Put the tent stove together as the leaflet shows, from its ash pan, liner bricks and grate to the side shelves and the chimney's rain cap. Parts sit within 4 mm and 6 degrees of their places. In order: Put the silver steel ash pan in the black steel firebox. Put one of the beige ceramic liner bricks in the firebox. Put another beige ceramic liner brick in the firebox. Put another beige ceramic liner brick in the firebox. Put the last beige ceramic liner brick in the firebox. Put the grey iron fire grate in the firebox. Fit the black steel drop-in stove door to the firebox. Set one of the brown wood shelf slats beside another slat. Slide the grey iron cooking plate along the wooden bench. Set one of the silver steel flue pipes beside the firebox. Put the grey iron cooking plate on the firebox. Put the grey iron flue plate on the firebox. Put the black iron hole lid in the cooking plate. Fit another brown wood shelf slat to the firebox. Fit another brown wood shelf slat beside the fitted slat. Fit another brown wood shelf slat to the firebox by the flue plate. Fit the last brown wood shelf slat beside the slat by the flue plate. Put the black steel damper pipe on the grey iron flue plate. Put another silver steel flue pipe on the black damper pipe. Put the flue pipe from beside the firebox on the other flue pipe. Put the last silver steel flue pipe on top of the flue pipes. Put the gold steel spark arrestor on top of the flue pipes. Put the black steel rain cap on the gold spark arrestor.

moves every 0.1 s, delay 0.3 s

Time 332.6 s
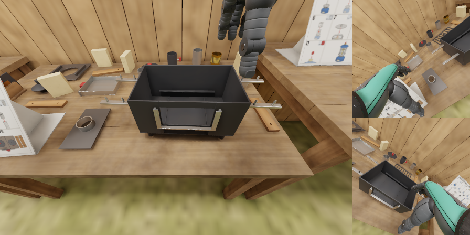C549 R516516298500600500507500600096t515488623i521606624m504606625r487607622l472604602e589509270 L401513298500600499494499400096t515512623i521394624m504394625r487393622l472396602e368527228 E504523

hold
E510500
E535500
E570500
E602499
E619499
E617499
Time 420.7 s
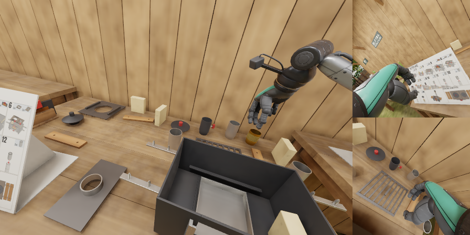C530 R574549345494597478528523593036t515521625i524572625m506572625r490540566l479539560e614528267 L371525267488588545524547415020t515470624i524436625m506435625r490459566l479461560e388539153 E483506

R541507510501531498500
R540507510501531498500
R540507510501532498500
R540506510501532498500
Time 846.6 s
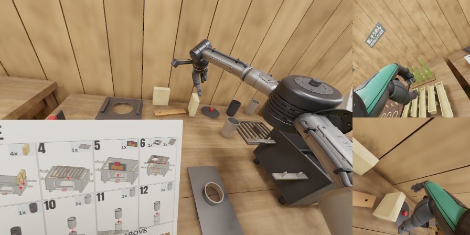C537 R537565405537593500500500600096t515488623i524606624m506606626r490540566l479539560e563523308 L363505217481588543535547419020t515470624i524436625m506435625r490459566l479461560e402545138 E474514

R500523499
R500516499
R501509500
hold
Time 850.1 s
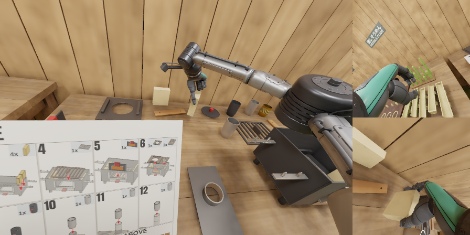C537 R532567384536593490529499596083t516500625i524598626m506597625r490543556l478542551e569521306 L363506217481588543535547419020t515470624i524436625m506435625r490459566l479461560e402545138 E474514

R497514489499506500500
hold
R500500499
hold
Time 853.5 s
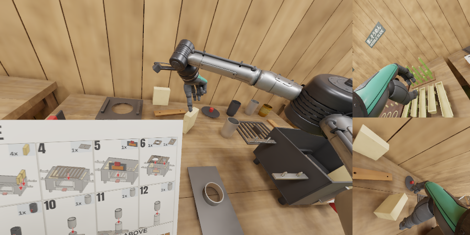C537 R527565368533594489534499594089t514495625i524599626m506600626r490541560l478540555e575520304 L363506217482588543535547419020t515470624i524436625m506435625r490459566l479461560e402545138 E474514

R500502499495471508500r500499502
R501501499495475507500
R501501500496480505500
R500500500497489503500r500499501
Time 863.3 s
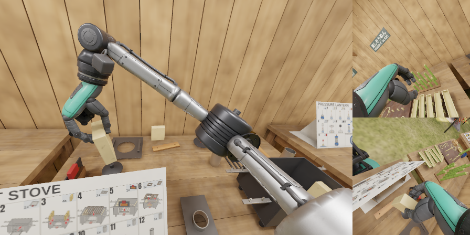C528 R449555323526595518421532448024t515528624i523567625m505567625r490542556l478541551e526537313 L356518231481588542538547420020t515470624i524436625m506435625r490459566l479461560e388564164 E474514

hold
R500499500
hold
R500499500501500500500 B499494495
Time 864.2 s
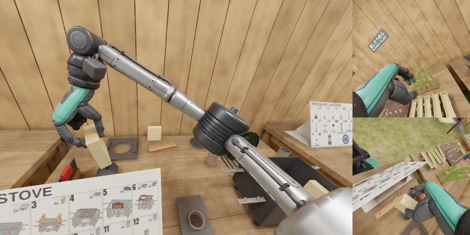C527 R447557321526595519423532445024t514528624i522567625m505567625r490543556l478542551e524536313 L356519231482588543538547420020t515470624i524436625m506435625r490459566l479461560e389564163 E474514

B490438444
Rt503536484 B489437441
B489438442
B490442446
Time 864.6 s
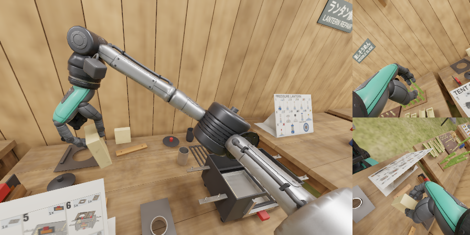C528 R447557321526595519423532445024t514528624i522567625m505567625r490543556l478542551e520536312 L356518231481589542538546420020t515470624i524436625m506435625r490459566l479461560e386564160 E474514

B492448453
B494457461
B496468471
B498481483
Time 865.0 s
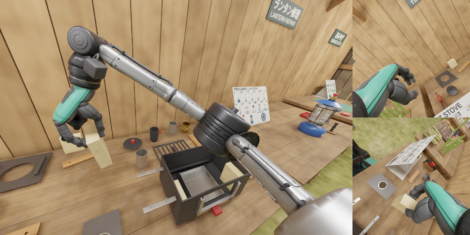C528 R446557321525595518422531445024t514528624i522567625m505567625r490543556l478542551e520536311 L356517231481589542537546420020t515470624i524436625m506435625r490459566l479461560e386564160 E474514

B500491492
B502490490
L497501499500500500500 B506479480
B509465468
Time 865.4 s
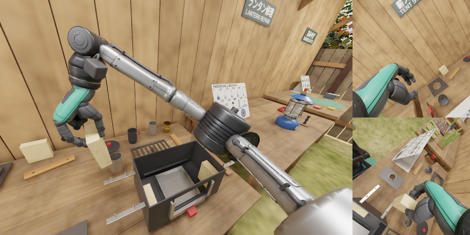C528 R446556321525595518422531445024t514528624i522567625m505567625r490543556l478542551e523536312 L356517231480589542537547420020t515470624i524436625m506435625r490459566l479461560e387564163 E474514

B512454458
B513445449
B514439444
B514436441
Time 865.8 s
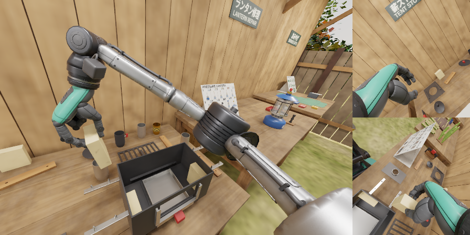C527 R447557321526595519423532445024t514528624i522567625m505567625r490543556l478542551e522536312 L356518231481588543538547420020t515470624i524436625m506435625r490459566l479461560e388564161 E474514

B515436441
B515439443
B513444448
B511453456
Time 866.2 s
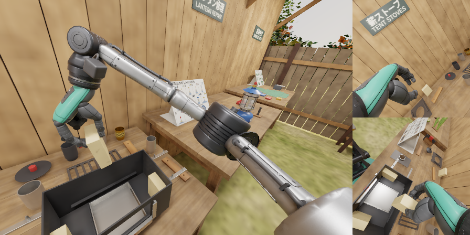C528 R447557321526595519423532445024t514528624i522567625m505567625r490543556l478542551e520536311 L356518231481589542537546420020t515470624i524436625m506435625r490459566l479461560e387564159 E474514

B509465467
B506478479
hold
hold
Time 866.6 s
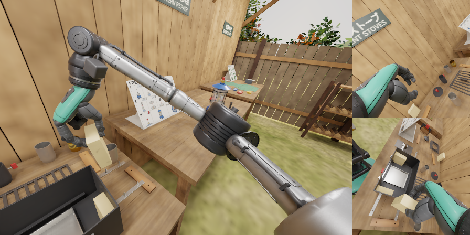C528 R446557321525595518422531445024t514528624i522567625m505567625r490543556l478542551e521536311 L356517231480589542537546420020t515470624i524436625m506435625r490459566l479461560e386563160 E474514

hold
hold
hold
hold
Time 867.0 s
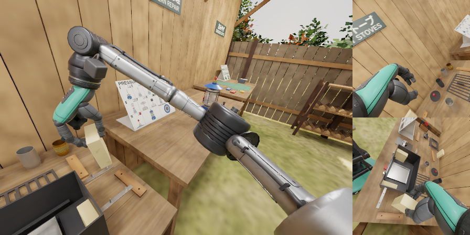C528 R447557321525595519422532445024t514528624i522567625m505567625r490543556l478542551e525536313 L356518231480589542538546420020t515470624i524436625m506435625r490459566l479461560e389564164 E474514

hold
hold
hold
hold
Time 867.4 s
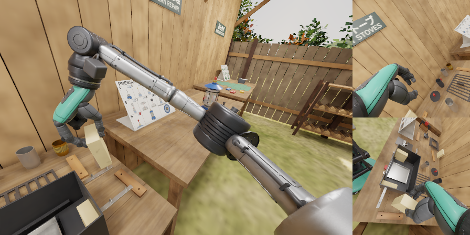C528 R446557321526595519422532445024t514528624i522567625m505567625r490543556l478542551e525536312 L356518231480589542537546420020t515470624i524436625m506435625r490459566l479461560e388564163 E474514

R499499499
R493501492500496500500e495495498
R485504485501492499500e489492495
R478507478501489499500e481493492
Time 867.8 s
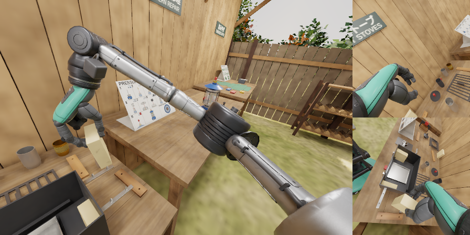C528 R446557321526595519422532445024t514528624i522567625m505567625r490543556l478542551e525536312 L356518231481589542537547420020t515470624i524436625m506435625r490459566l479461560e388564164 E474514

R474509475501488499500
R474511475501488499500
R476513477501488499500
R481516481500490500500e483500490
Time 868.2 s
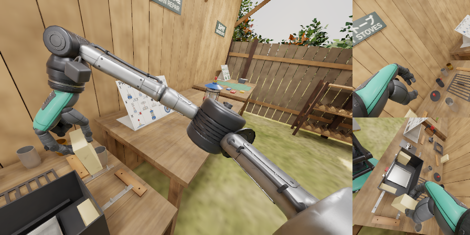C528 R440559314524594522430533437024t514528624i522567625m505567625r490543556l478542551e521534310 L356517231481589542537546420020t515470624i524436625m506435625r490459566l479461560e388563164 E474514

R487516486500493500500e491497494
R494511493e496497497
R498504498500499500500
hold
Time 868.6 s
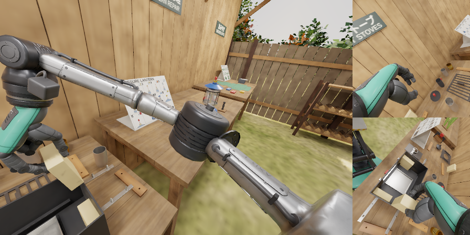C528 R430565306522594526441534427024t514528624i522567625m505567625r490543556l478542551e511534306 L356518231481589542537547420020t515470624i524436625m506435625r490459566l479461560e388563164 E474514

hold
E501501
E517511
Rt505536485 E547529
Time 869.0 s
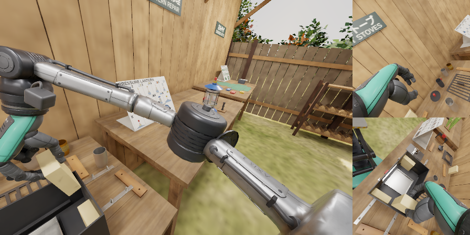C528 R429567305522594527442534426024t514528624i522567625m505567625r490543556l478542551e509534305 L356518231480589542537547420020t515470624i524436625m506435625r490459566l479461560e388564164 E474514

E583552
E613571
E629581
E628580
E608567
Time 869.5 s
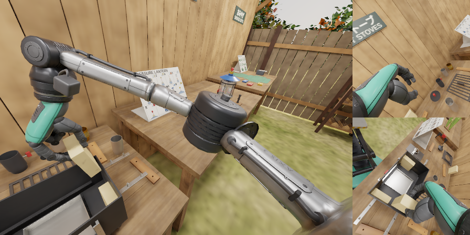C534 R440565314525594524432534435024t514528624i522567625m505567625r490543556l478542551e520532303 L358516251487589545526547415020t515470624i524436625m506435625r490459566l479461560e380562180 E483519

E574546
hold
hold
R500499499
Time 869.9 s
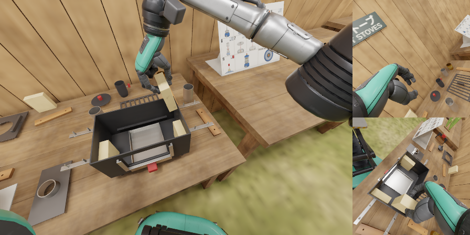C552 R489558334533594509409534475024t514528624i522567625m505567625r490543556l478542551e554525285 L386509318510589546482547413020t515470624i524436625m506435625r490459566l479461560e372555245 E512538

hold
hold
hold
hold
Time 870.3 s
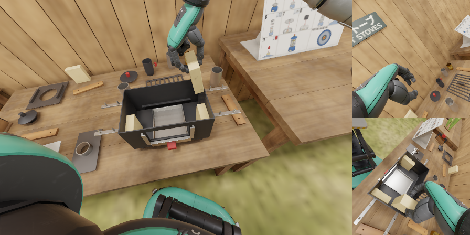C557 R503557335534594504407534488024t514528624i522567625m505567625r490543556l478542551e561524278 L399508333516589544471547416020t515470624i524436625m506435625r490459566l479461560e375553262 E520543

R500501499
R501503499500500501500
R502504498
R502504498500500502500
R501505498
R501505498500500501500
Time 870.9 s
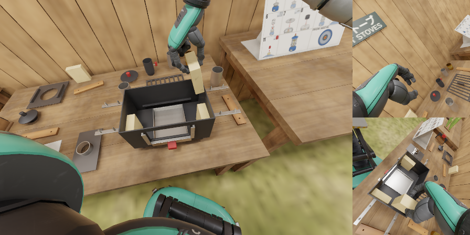C557 R504558335534594504407534488024t514528624i522567625m505567625r490543556l478542551e561524278 L399508333516589544471547417020t515470624i524436625m506435625r490459566l479461560e375553262 E520543

R501505498500500501500
R501505498500500502500
R502504499
R502504499500500501500
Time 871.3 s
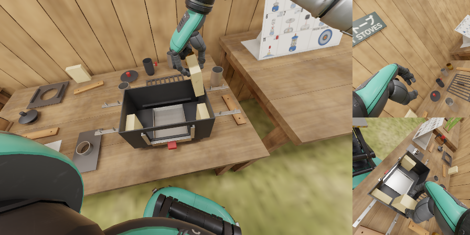C557 R504560334532595504406532488024t514528624i522567625m505567625r490543556l478542551e563526278 L399508333516589544470547417020t515470624i524436625m506435625r490459566l479461560e375553262 E520543

R501504500500500501500
R500505502
R500504503
R500504503
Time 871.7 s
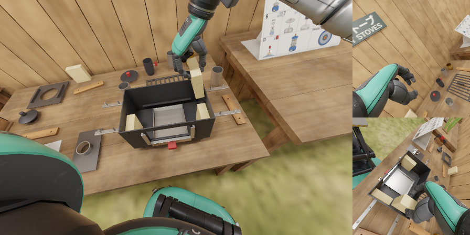C557 R505562334530595504405530488024t514528624i522567625m505567625r490543556l478542551e565528277 L399508333516589544470547417020t515470624i524436625m506435625r490459566l479461560e375553262 E520543

R500504503
R500504502
R500505500
R500505499
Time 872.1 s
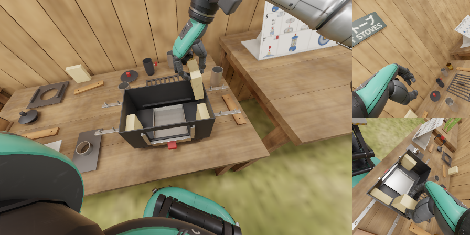C557 R505564335529596504405530488024t514528624i522567625m505567625r490543556l478542551e565529278 L399508333516589544471547417020t515470624i524436625m506435625r490459566l479461560e375553262 E520543

R500505500
R500505500
R500505500
R501505499t503536485
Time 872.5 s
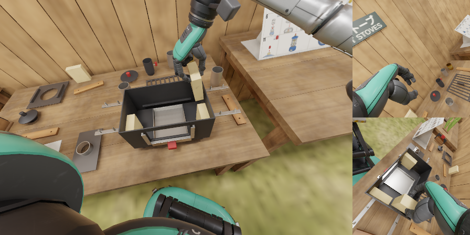C557 R505567335529596504405530488024t514528624i522567625m505567625r490543556l478542551e565530278 L399508333516589544470547417020t515470624i524436625m506435625r490459566l479461560e375553262 E520543

R501505500
R500505500
R500505500
R500504499
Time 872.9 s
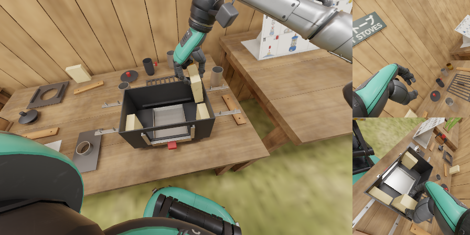C557 R505569335529596504405530488024t514528624i522567625m505567625r490543556l478542551e565532277 L399508333516589544471547417020t515470624i524436625m506435625r490459566l479461560e375553262 E520543

hold
hold
hold
R499511500502500499500
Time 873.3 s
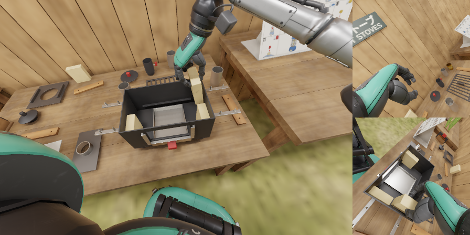C557 R505572335529596504405530488024t514528624i522567625m505567625r490543556l478542551e565533277 L399508333516589544471547417020t515470624i524436625m506435625r490459566l479461560e375553262 E520543

R499524500502500498500
R500529499501500498500e502510499
R500526500e502508499
R500524501
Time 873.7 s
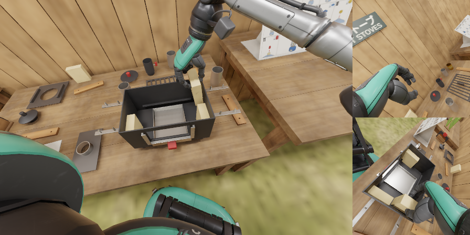C557 R505575335530595505406531488024t514528624i522567625m505567625r490543556l478542551e566534277 L399508333516588544471547417020t515470624i524436625m506435625r490459566l479461560e375553263 E520543

R500524501
R500521501
R500517501
R500512501
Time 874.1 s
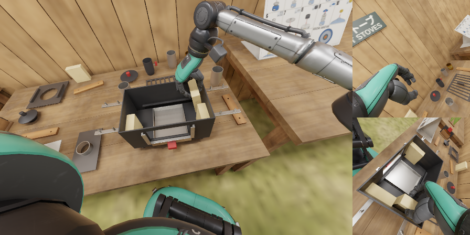C557 R505586335532595505406532489024t514528624i522567625m505567625r490543556l478542551e566538277 L399507333516589544470547417020t515470624i524436625m506435625r490459566l479461560e375553263 E520543

R500508501
hold
hold
hold
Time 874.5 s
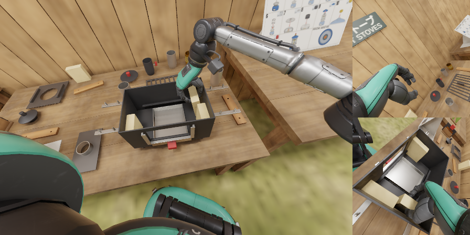C557 R505593336532595505406532489024t514528624i522567625m505567625r490543556l478542551e566542276 L399507333516589544470547417020t515470624i524436625m506435625r490459566l479461560e375553263 E520543

E492496
E471486
E439471
E404454
E375441
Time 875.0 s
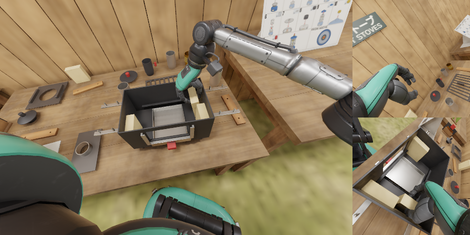C556 R504593336532595506406532488024t514528624i522567625m505567625r490543556l478542551e565542277 L398507332515588544472547416020t515470624i524436625m506435625r490459566l479461560e375553261 E519543

E357432
E354430
E364435
E388446
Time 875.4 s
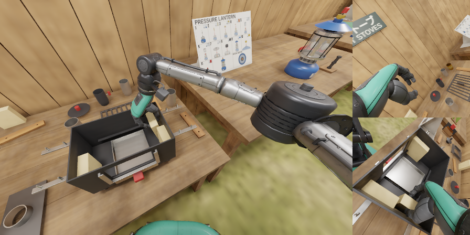C547 R465597329527595517417532454024t514528624i522567625m505567625r490543556l478542551e543545297 L368511287498588547504547412020t515470624i524436625m506435625r490459566l479461560e372557212 E497532

E422463
hold
hold
hold
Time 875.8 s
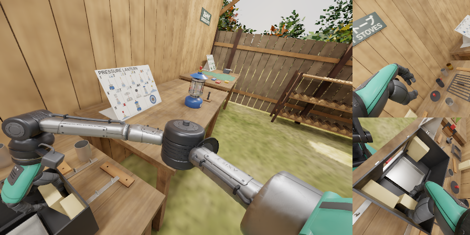C529 R419603297515595528452532418024t514528624i522567625m505567625r490543556l478542551e503552309 L357517211475588539549547426020t515470624i524436625m506435625r490459566l479461560e399563149 E466517

hold
hold
hold
hold
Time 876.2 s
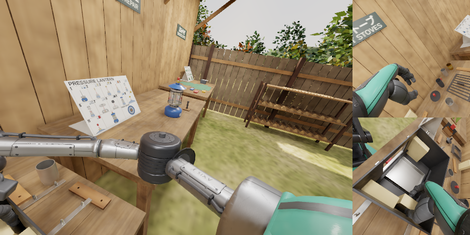C525 R413605288512595530461532414024t514528624i522567625m505567625r490543556l478542551e495554309 L360519196471588536556547431020t515470624i524436625m506435625r490459566l479461560e407565139 E460514

R500499500
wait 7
R500500500t501526491i499484495m501485494
R499500500t500508498i500495499m500496499
Rt500499500i500501500m500501500
Rt500499500i499502500m499501500
Rt500499500i499502500m499502500
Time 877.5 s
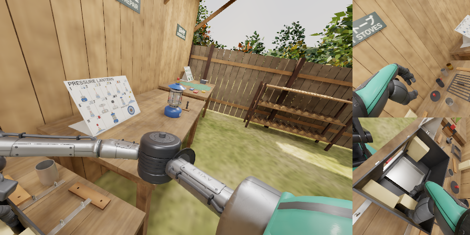C525 R413605288512595530461532414025t514527624i523567625m505567625r490543556l478542551e495554309 L360519196471589536556547431020t515470624i524436625m506435625r490459566l479461560e407565139 E460514

Rt500499500i500502500m499502500
Rt500495500i500505500m500505500r500499502l500499501
Ri501503500m501503500r500497503l501498503
Rr500498506l501498506
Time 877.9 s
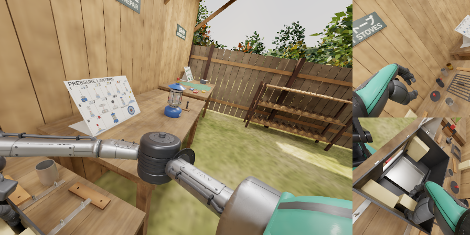C525 R413605288512595530461532414030t515524625i522569626m505569626r490543556l478542551e495554309 L360519196471589536556547431020t515470624i524436625m506435625r490459566l479461560e407565139 E460514

Rt500496500m501500500r500499504l500499504
Rr500500503
Rr500500502l500500502
Rt501496500r500500502
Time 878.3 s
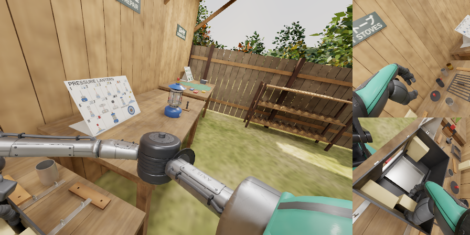C525 R413605288512595530461532414035t515522624i523573626m505573626r490540561l479540555e495554309 L360519196471589536556547431020t515470624i524436625m506435625r490459566l479461560e408565139 E460514

R500499501t501495500r500500502
R500498501r500500502l500500501
R501495501r500500502
R501491501t500495500l501500501
R501485502
R501479501l501499501
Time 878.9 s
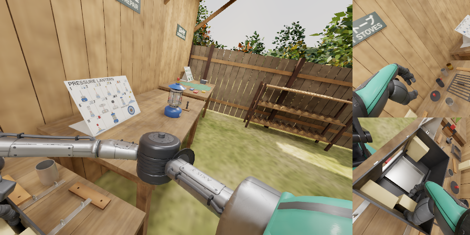C525 R412605288512595530461532414036t515522624i523573626m506573626r490540564l478540558e495554309 L360519196471589536556547431020t515470624i524436625m506435625r490459566l479461560e408565139 E460514

R500469499
R499460497
R497454493
R496453490t500502500e492475494
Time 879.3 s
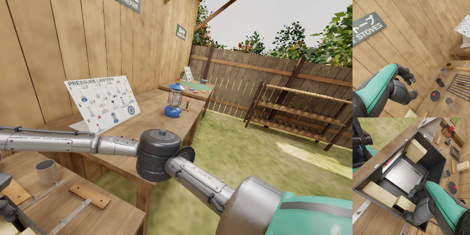C525 R412599288512595530461532414037t515521624i523573626m506573626r490540566l479540559e495551309 L360519196471589536556547431020t515470624i524436625m506435625r490459566l479461560e408565139 E460514

R497454491t500503500e493470494
R501457496501501500500t500503500e499468497
R511462509501503503500e512476510
R523468521500505505500e528487524
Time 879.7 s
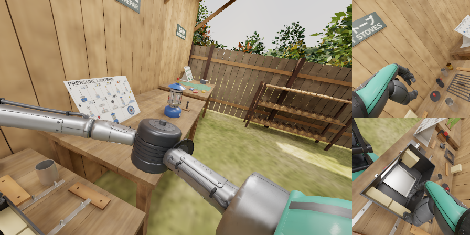C525 R411582286512595529461532414040t515518624i523573626m506573626r490540566l479539560e492543308 L360519196471589536556547431020t515470624i524436625m506435625r490459566l479461560e407565139 E460514

R536478534500506507500
R544485541501507509500
R548492544501509510500
R549495544501509509500
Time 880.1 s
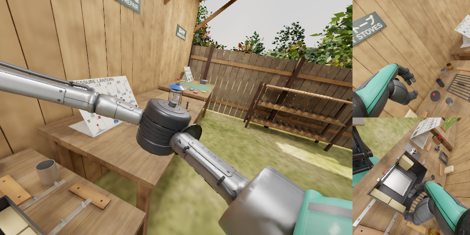C525 R415566288509595530457531415037t515521624i523573626m506573626r490540566l479539560e497534312 L360519196471589536556547431020t515470624i524436625m506435625r490459566l479461560e408565139 E460514

R549496545502509509500
R548496545503508509500
R548497545503508509500
R548497544503509508500
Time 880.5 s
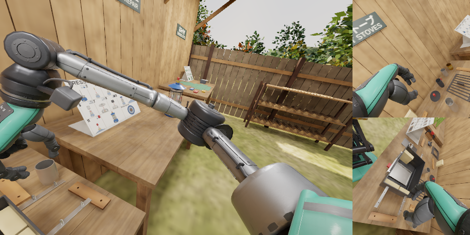C525 R434561305499595531443526422037t515521624i523573626m506573626r490540566l479539560e521537326 L360518196471589536556547431020t515470624i524436625m506435625r490459566l479461560e407564139 E460514

R548497544503509508500e565505495
R548497544504509508500
R548498543504508508500
R546501542504508508500
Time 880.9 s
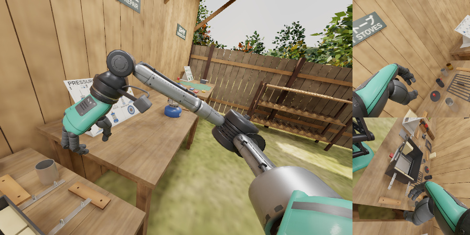C525 R453560324491593536431520430037t515521624i523573626m506573626r490540566l479539560e548541329 L360518196471588536556547431020t515470624i524436625m506435625r490459566l479461560e407564139 E460514

R541503538504507507500
R535507533504507506500
R526514524503505505500
R518517516503504503500
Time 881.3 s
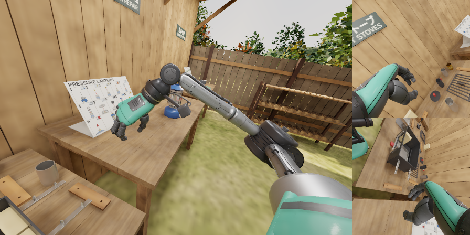C525 R472560342484589543421515440037t515521624i523573626m506573626r490540566l479539560e572543324 L359519197471588536556547431020t515470624i524436625m506435625r490459566l479461560e407565139 E460514

R509513508
hold
R500500500
hold
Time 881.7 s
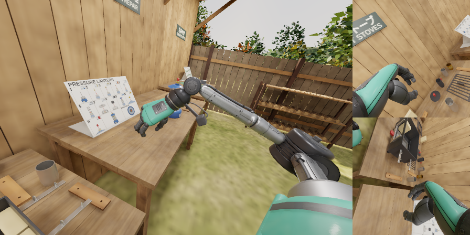C525 R484564353481585549416512447037t515521624i523573626m506573626r490540566l479539560e585543317 L360519197471588536556547431020t515470624i524436625m506435625r490459566l479461560e407565139 E460514

hold
Re501495500
Re502491499
hold
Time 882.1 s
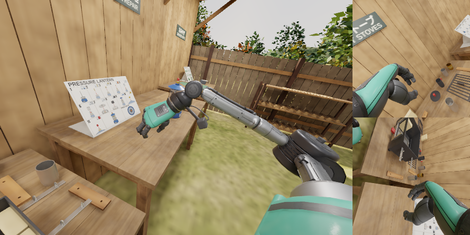C525 R485566354482585549416512448037t515521624i523573626m506573626r490540566l479539560e586543316 L360519197471589536556547431020t515470624i524436625m506435625r490459566l479461560e408565139 E460514

Re503491499
hold
Re502491498 Le499500501
hold
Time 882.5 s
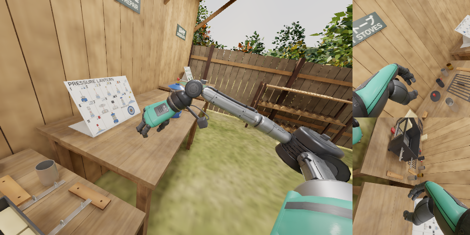C525 R485565353482585549416512448037t515521624i523573626m506573626r490540566l479539560e587541316 L360519197471588536556547431020t515470624i524436625m506435625r490459566l479461560e407565139 E460514

Re502490498 Le500499500
hold
Re502490498 Le500500500
hold
